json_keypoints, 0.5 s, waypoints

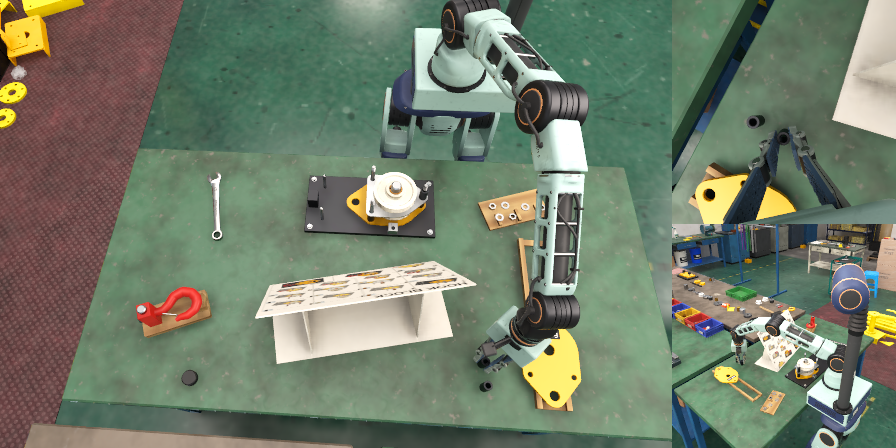R 724 68 36, 15 -15 -98, -72 -69 -1, 19. Base. Camera 919 -236 1096, -44 -5 -90, -6 100 -2
{"arm": {"points": [705.9, 85.7, 153.4, 738.0, 81.7, 36.2, 710.0, 54.8, 35.9]}, "base": [0.0, 0.0, 0.000]}

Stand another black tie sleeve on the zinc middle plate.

{"arm": {"points": [705.8, 85.6, 169.5, 736.7, 80.4, 52.3, 711.1, 55.8, 52.0]}, "base": [0.0, -0.1, 0.000]}
